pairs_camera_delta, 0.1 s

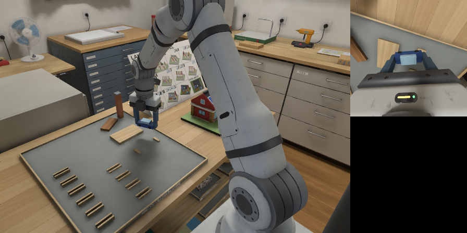R -114 25 938, -2 86 52, 93 20 -31, 69. Base. Camera 585, 1 -85 -52

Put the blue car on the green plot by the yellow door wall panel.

position x=+59 y=-4 z=+0 rotation rx=+0.1 ry=-7.0 rz=-4.9 grip=-10
